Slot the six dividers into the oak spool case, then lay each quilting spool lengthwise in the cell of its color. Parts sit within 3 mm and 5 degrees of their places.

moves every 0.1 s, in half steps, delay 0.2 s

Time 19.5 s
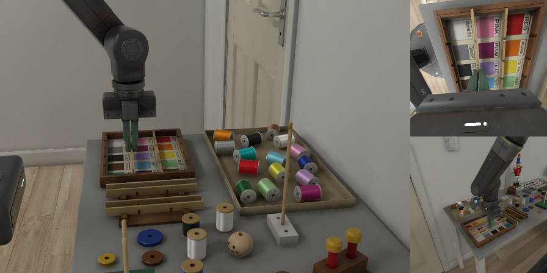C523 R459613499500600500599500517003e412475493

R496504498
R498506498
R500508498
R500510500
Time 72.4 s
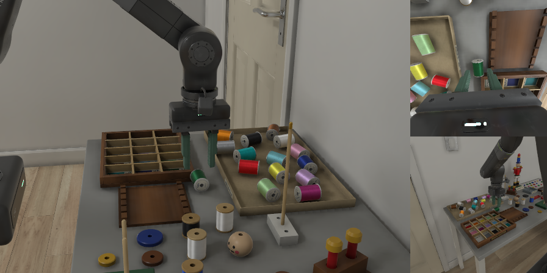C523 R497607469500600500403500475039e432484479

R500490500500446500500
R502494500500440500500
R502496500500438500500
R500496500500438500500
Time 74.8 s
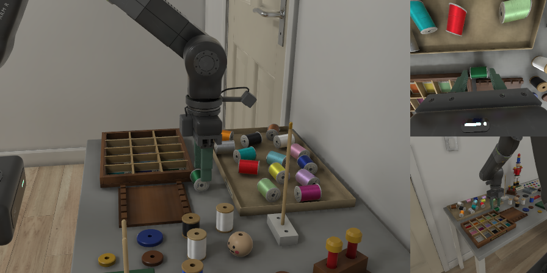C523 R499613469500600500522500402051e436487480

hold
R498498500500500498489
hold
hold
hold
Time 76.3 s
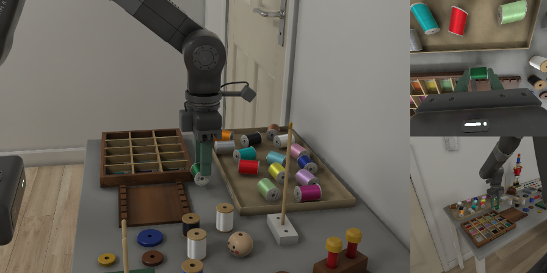C523 R499607469500600500522500402042e432483479

R480470515500446500500
R475480519500438500500
R475486519500434500500
R475490519500432500500
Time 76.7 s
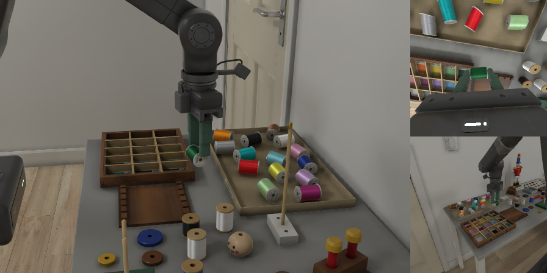C523 R496599472500600500551500414042e425480480

R475494519500432500500
R475496519500432500500
R475500519500434500500
R475504519500434500500
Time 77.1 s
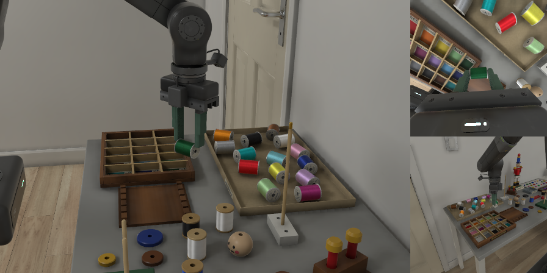C523 R491597476500600500586500449042e421478482

R475506519500434500500
R477510517500438500500
R482516511500452500500
R488518508500468500500
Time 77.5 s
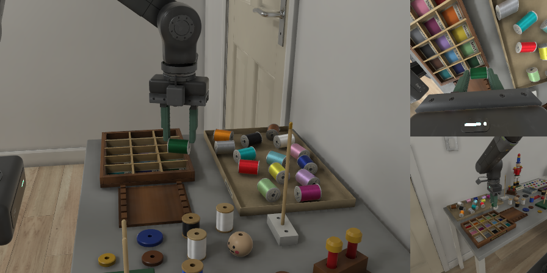C523 R486598480500600500600500496042e418477483

R494516504500484500500
R496512502
hold
hold
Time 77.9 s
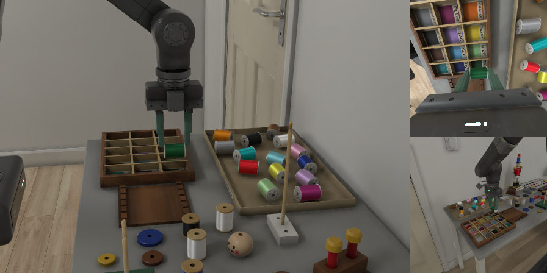C523 R484602482500600500599500517042e420477484

hold
R500512500
R500524500
R498530500
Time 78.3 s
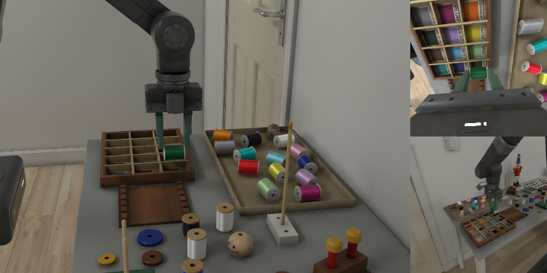C523 R484603482500600500599500517042e421478484

R498528500
R498520500
R498512500500500500503
hold
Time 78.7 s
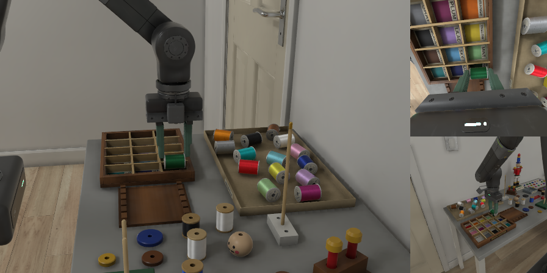C523 R484609482500600500599500517042e425480485

hold
hold
hold
hold
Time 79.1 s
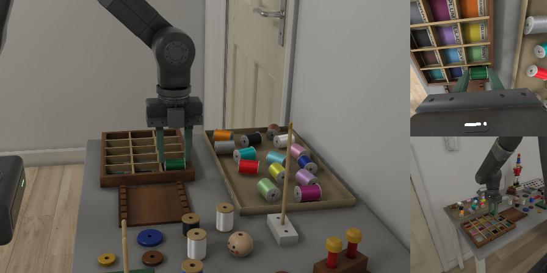C523 R484610482500600500599500517045e425480485

hold
R498488500
R502476500
R518468509500494498500
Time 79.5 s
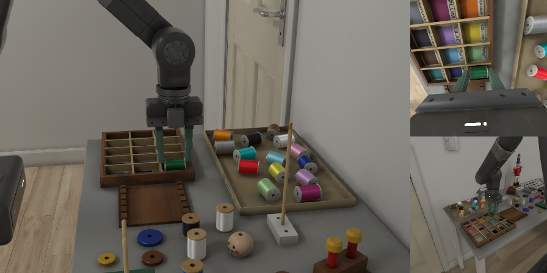C523 R484610482500600500599500517045e425480485

R540468517500490498506
R565472530500484500500
R585482538500480500500
R595492543500476500500
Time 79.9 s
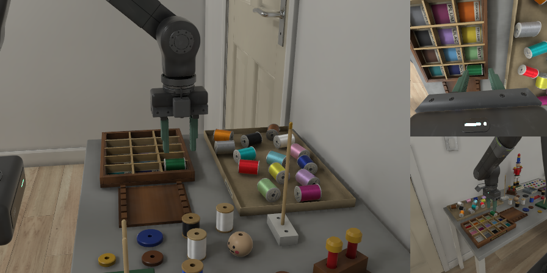C523 R490604484500600500598500522045e425480486

R593498541500476500500
R591504539500478500500
R583510536502480498500
R561518528502484498500
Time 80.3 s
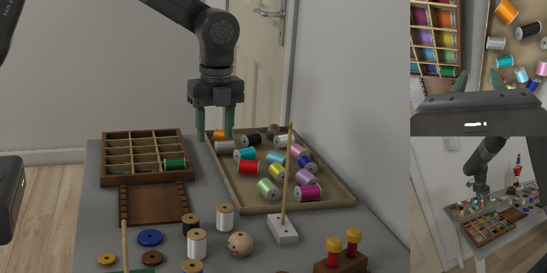C523 R510602493500600500593501538051e438489491

R538520517500490500500
R516516508
R504512502
R498504500
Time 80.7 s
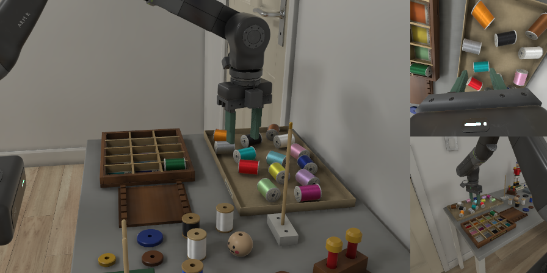C523 R522606499499600500588501547051e446497494

hold
hold
hold
R500514500
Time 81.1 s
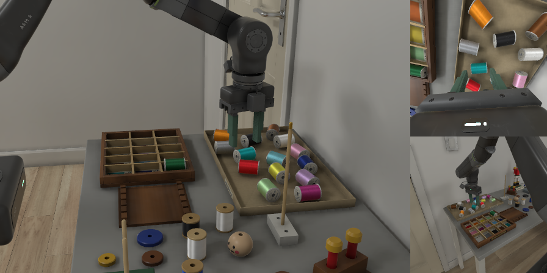C523 R523607499500600500588500547051e446497494

R500526500
R498528500
R498518500
R498508500500500498500
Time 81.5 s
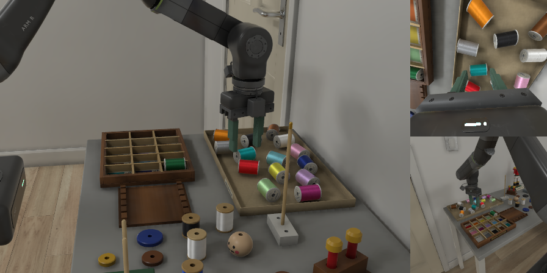C523 R523612499500600500588500547051e448499495

hold
hold
R498498500500500500488
hold
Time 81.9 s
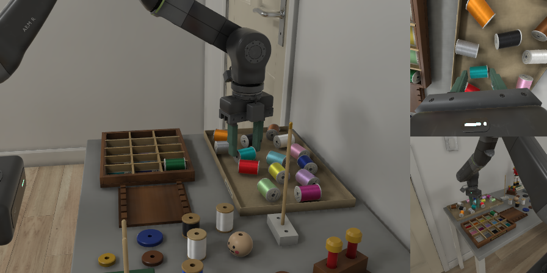C523 R523613499500600500588500547051e448499495

hold
hold
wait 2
R500486500
R500470500
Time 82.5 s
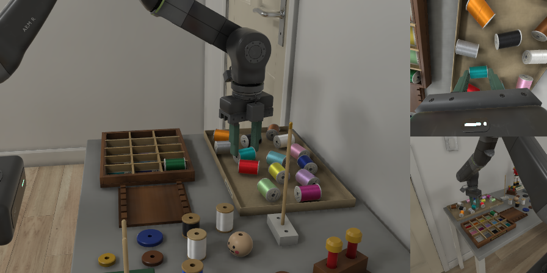C523 R523613499500600500588500547042e448499495

R498458498
R494454498
R474454491500504500500
R448458483500508500500
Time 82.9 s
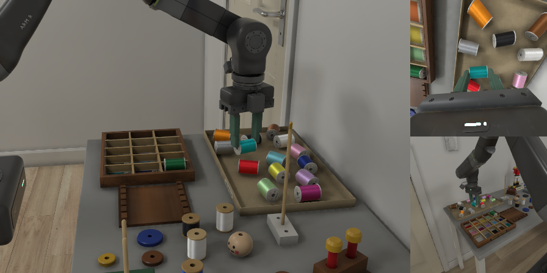C523 R522605499500600500588500547042e445496494

R421468472500510500500
R403478467500512500500
R393486465500514500500
R393490463500514502500
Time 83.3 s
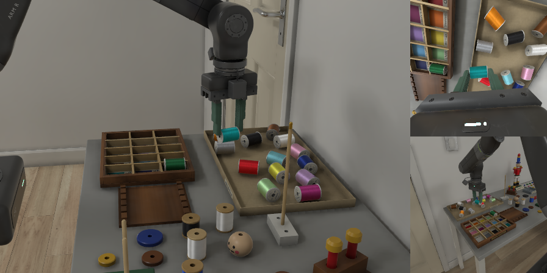C523 R507599494501600500591499541042e432485490

R393494463500514502500
R393498463500516502500
R393500463500514500500
R393502463500514500500
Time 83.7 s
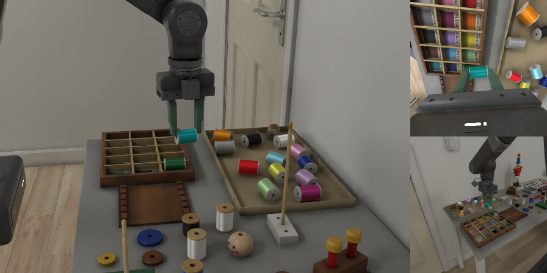C523 R484597486500600500595500530042e416476485

R395506463500514502500
R403512465500514502500
R425516474500510500500
R450518485498506500500
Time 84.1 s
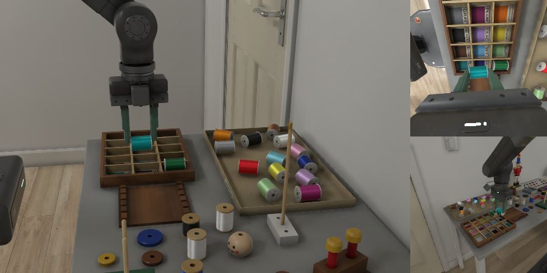C523 R462599478500600500598500520042e402470480

R476516493
R492512498
R500506500
R500502500
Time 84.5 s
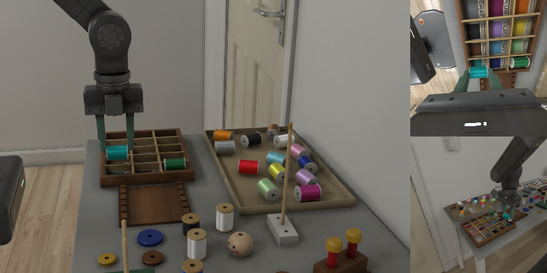C523 R456602476500600500598500517042e400470480

hold
hold
R500514500
R500528500
R500534500
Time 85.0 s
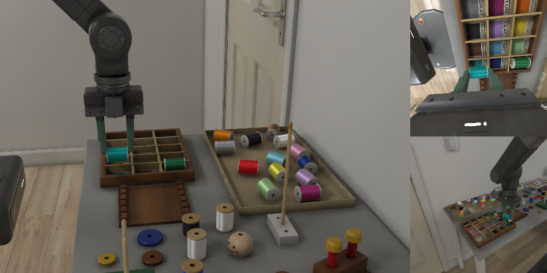C523 R456603476500600500598500517042e402470480

R500530500
R500522500
R500514500502500500510
R498506500502500500503
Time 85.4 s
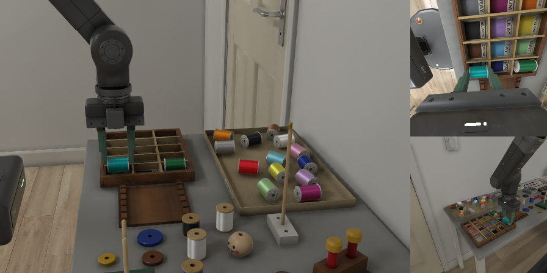C523 R456610476500600500598500517042e409472482

hold
hold
hold
hold
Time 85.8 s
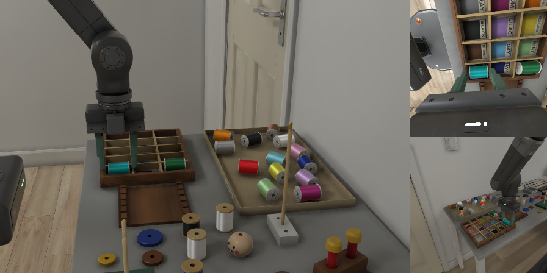C523 R456611476500600500598500517045e409473482

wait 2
R500484500
R502470500500502500500
R520466495500512500500
R544470487500526500506
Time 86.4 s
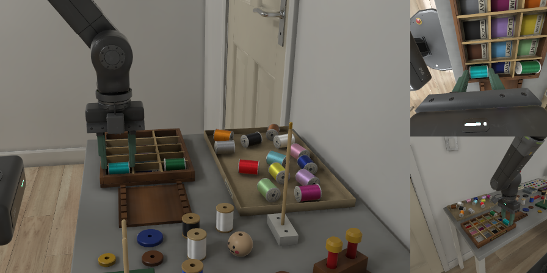C523 R456609476500600500598500517045e406472481

R573478482500540500500
R593484479500550500500
R601490475500556500500
R601492473500556500500
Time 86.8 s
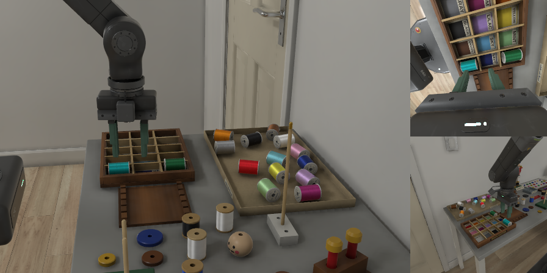C523 R468603473500600501600500495045e412473480

R601494475498556500500
R601496475498556500500
R601498475500556498500
R601500475500556498500
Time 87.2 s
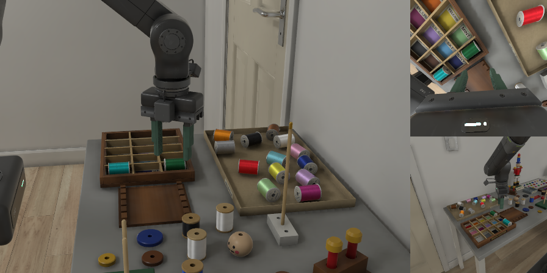C523 R490602467500600500589500454051e426480478

R601502475500556500500
R601504477500556500500
R597508477500554498500
R589512477500550498500
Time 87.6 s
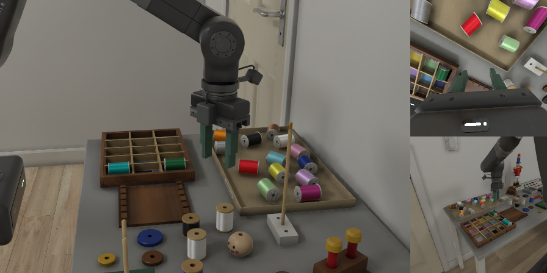C523 R512602462499600500562501422051e441490476

R567514482500538498500
R542516489500524498500
R520514497500512498500
R506510500
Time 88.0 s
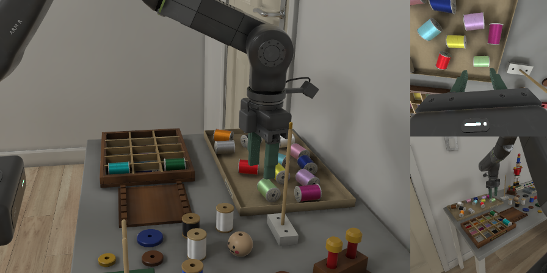C523 R529605458500600500534500406051e452500474

hold
R496500502
hold
hold
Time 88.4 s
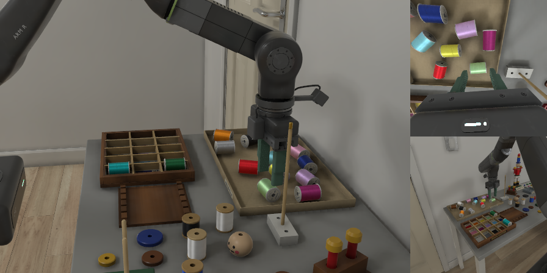C523 R531607457500600500531500405051e453501474

hold
hold
R500512500
R500526502
R500526502
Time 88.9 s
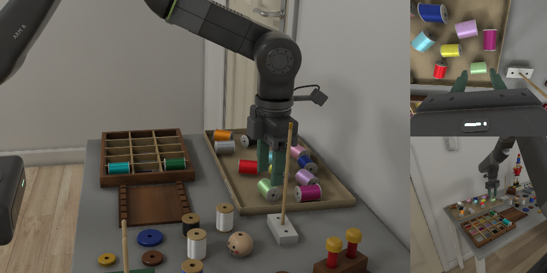C523 R531608457501600500531500405051e453501474

R498516502
R498508500
R498502500
hold
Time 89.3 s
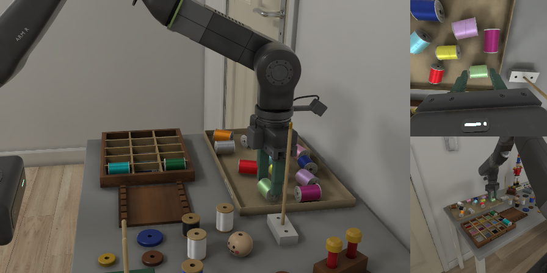C523 R531613458500600500531500405051e455503474

R498498500500500500488
hold
hold
hold
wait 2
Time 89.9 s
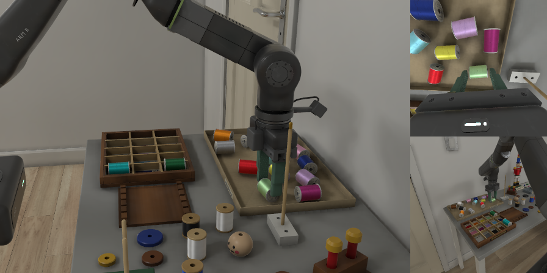C523 R531613457500600500531500405042e455503474

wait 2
R498484502
R498470502
R498458500
R496454502498498500500
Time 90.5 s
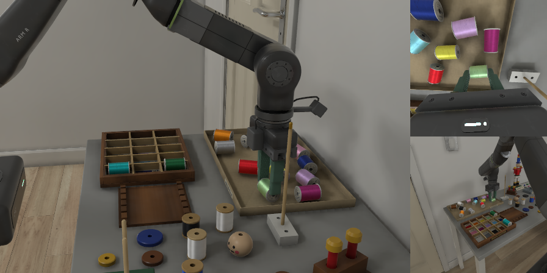C523 R531611458500600500531500405042e454502474

R480454513498484500500
R459460529500468500500
R441468540500452500500
R429478550500440500500
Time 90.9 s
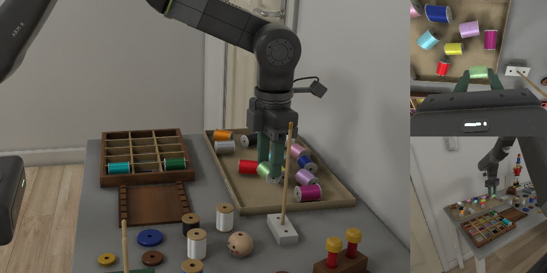C523 R528602459500600500538500408042e448496475

R422486554500436502500
R420490556500436502500
R422494556500436500500
R422496554500436500500
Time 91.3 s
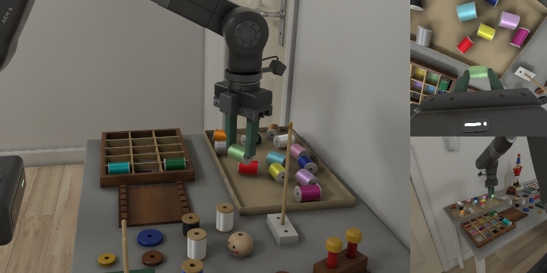C523 R513598470500600500574500433042e436486480

R422500554500434502500
R422502554500436502500
R424506552502438500500
R429510548502442500500
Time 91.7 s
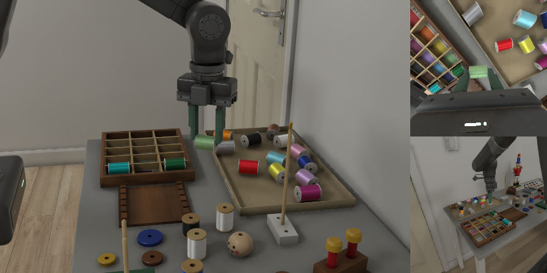C523 R497598482500600499597500476042e424480485

R445516536500454500500
R463518525500470500500
R484516512500486500500
R494512504
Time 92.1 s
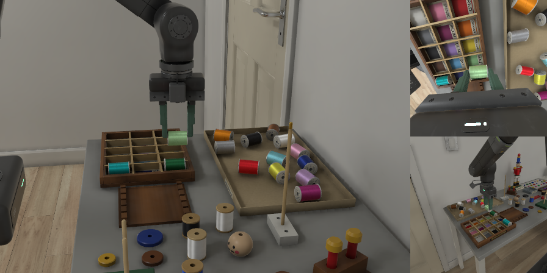C523 R484601491500600500599500514042e418477488

hold
hold
hold
R500512498
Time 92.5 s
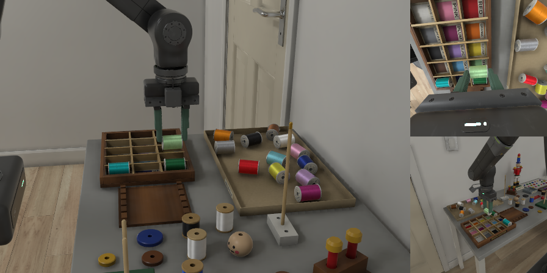C523 R483603492500600500599500517042e419477488

R500528498
R498534498
R498530500
R498522500
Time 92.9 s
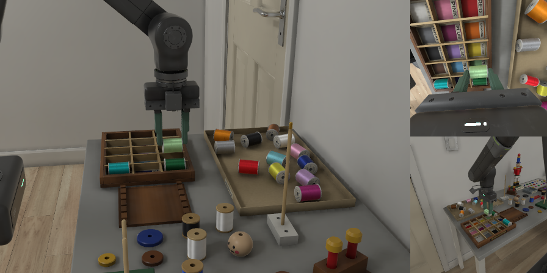C523 R483607492500600500599500517042e422479489

R498514500500500500510
R498506500500500500503
hold
hold
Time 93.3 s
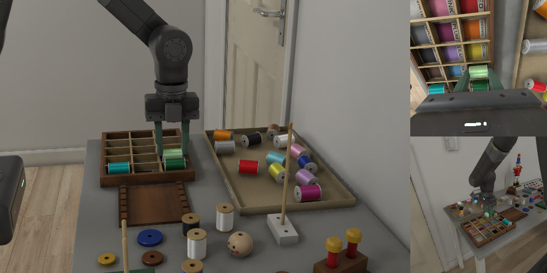C523 R483611492500600500599500517043e425481490

hold
hold
hold
hold
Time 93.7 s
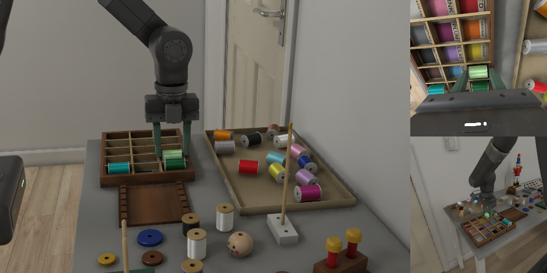C523 R483611492500600500599500517045e425481490

hold
R500482498
R502466498
R520460495502506500500
R542466489500512500506
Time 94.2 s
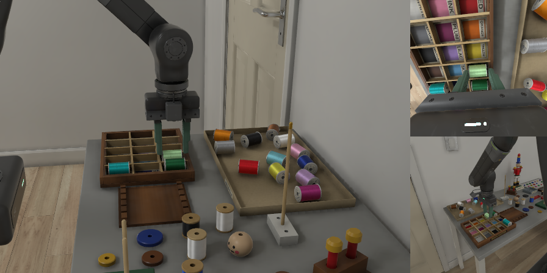C523 R483608492500600500599500517045e422479489

R570474484500518500500
R591482481500524500500
R601492477500526500500
R601498477500526500500
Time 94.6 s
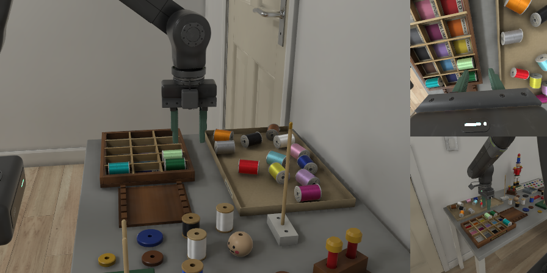C523 R497602489500600500600500504051e428482488

R595506479500526500500
R587512480500524498500
R564518486500518498500
R540520491500512498500
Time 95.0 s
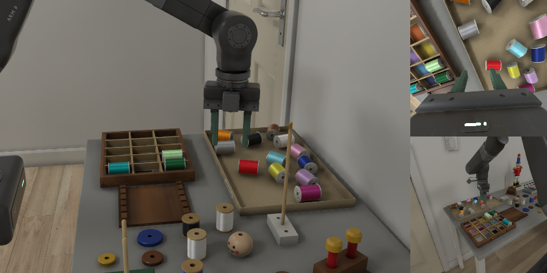C523 R518603484500600500599501485051e442492486

R518516497
R504510498
hold
hold
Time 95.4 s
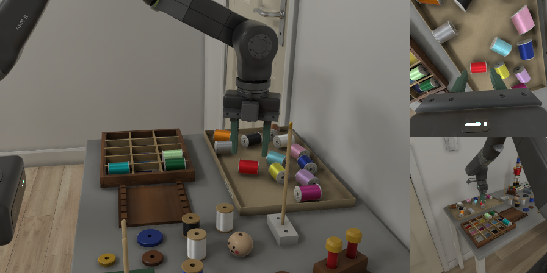C523 R524607483500600500598500480051e447496486

R498500500
hold
hold
hold
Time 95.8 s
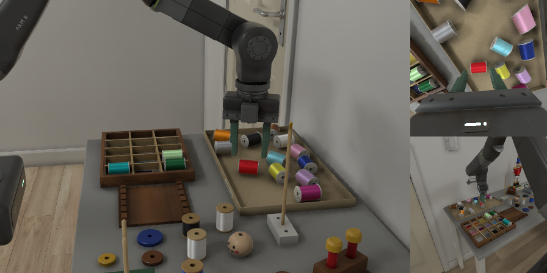C523 R524608483500600500598500480051e447496486

R500512502
R500524504
R500526502
R498518500
R498508500
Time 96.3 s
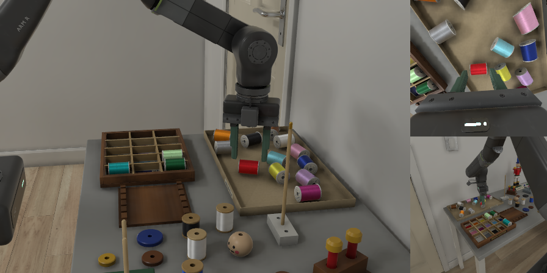C523 R524611483500600500598500480051e449498487

hold
R500498500500500500488
hold
R498498500
